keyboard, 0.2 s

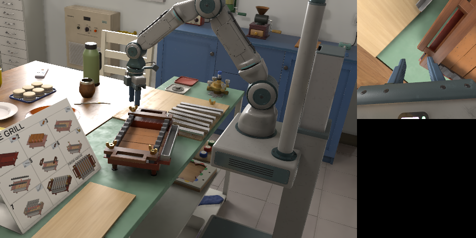R -138 658 1543, -1 100 -1, 51 0 -86, 43. Base. Camera 802, 3 43 90, 100 -7 0

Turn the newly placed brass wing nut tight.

> d3 s19 e4 B 0 0 -0.1
